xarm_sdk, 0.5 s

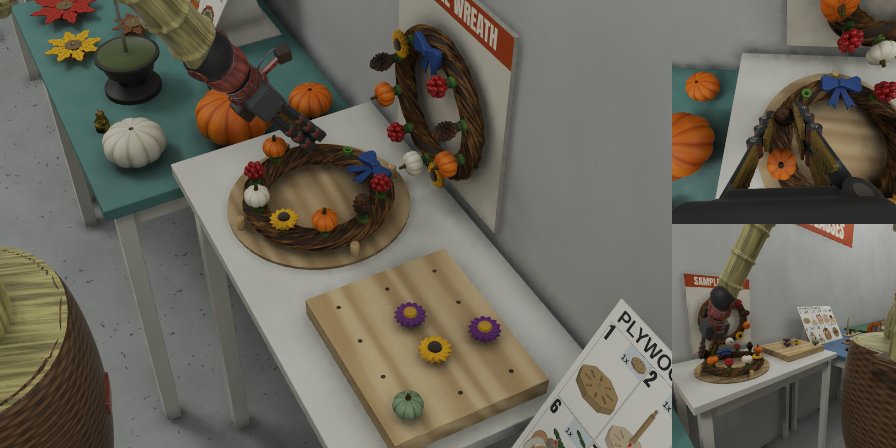R 578 462 48, 56 19 -81, 33 -94 1, 30. Base. Camera 399 -929 1151, 12 71 -69, 98 -19 -3
arm.set_servo_cartesian([578.4, 462.0, 47.9, 179.4, -36.0, 19.9])
arm.set_gripper_position(191)
base.move(0.0, 0.0, 0.0)

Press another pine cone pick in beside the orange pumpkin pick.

arm.set_servo_cartesian([578.6, 461.9, 45.6, 179.9, -35.8, 20.1])
arm.set_gripper_position(0)
